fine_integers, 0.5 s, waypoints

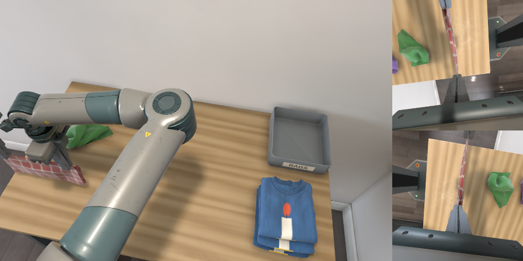R 469 -26 168, 0 0 -100, 100 0 0, 2. L 468 177 169, 0 0 -100, -100 -1 0, 2. Base. Camera 115 -471 961, 57 9 -81, 18 -98 2
46927,-2572,16815,-22224,-22183,49,235,46798,17743,16859,-22260,22148,4,228,0,0,0

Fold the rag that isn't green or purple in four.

46878,-2437,16805,-22244,-22197,64,176,46731,17942,16799,-22263,22145,-14,196,303,-1110,-30
